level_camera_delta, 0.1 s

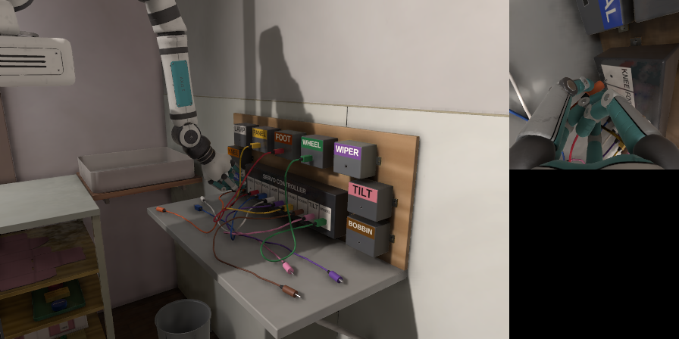R -63 339 1131, 55 75 36, 72 -20 -66, 12, tips 0 -14 148, -20 6 98, 9 13 147, -6 11 145, 10 3 129. Base. Camera 415, 0 24 97, 100 2 0

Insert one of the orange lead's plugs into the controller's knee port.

R501501499500500500488t500507496i500500500m500500500r503492495l500500500 B500500500
